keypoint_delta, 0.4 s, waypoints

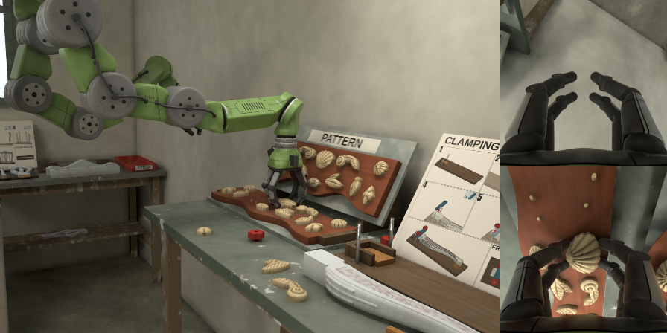R 101 324 1309, 0 100 0, 88 0 47, 40, tips 19 -27 146, 18 29 146, -18 30 147, -18 -31 146. L -182 166 1705, 45 80 40, -78 13 61, 19, tips 19 17 147, 18 -18 147, -18 -18 147, -18 17 147. Base. Camera 371, 0 17 99, 100 -2 0

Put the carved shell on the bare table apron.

R499493499493500497507500504t500494500i500505500m500504500r500495500 L500500500496500503503499497t500501500i500500500m500500500r500500500 B500500500
